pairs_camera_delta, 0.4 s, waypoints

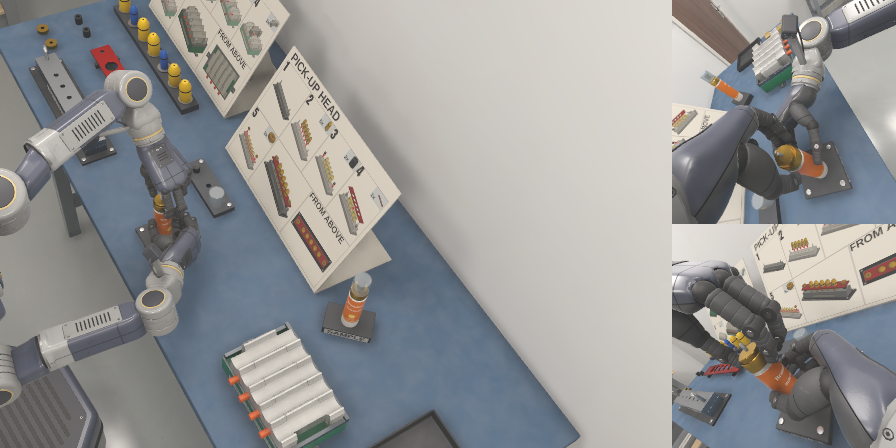R -345 -10 1575, -57 -53 63, 82 -40 41, 28, tips 15 25 124, 21 68 125, 3 69 125, -13 67 122, -28 65 109. L -338 -43 1530, -14 56 81, -66 -67 34, 42, tips 15 -18 124, 24 -75 125, 6 -75 125, -10 -41 64, -22 -40 58. Base. Camera 2268, 14 -56 -82

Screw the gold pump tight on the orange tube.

R: position x=+0 y=+0 z=+0 rotation rx=-0.1 ry=-0.1 rz=+0.1 grip=-15 thumb thumb_x=+0 thumb_y=+20 thumb_z=-6 index index_x=+0 index_y=-11 index_z=-3 middle middle_x=+1 middle_y=-7 middle_z=-2 ring ring_x=+0 ring_y=-4 ring_z=-1 little little_x=+0 little_y=+0 little_z=+0 | L: position x=+0 y=+0 z=+0 rotation rx=+7.4 ry=-28.2 rz=-40.8 grip=-1 thumb thumb_x=+0 thumb_y=+0 thumb_z=+0 index index_x=+1 index_y=+0 index_z=+0 middle middle_x=+0 middle_y=+0 middle_z=+0 ring ring_x=+0 ring_y=+0 ring_z=+1 little little_x=+1 little_y=+0 little_z=+1 | base forward=+0 left=+0 turn_left=+0.0
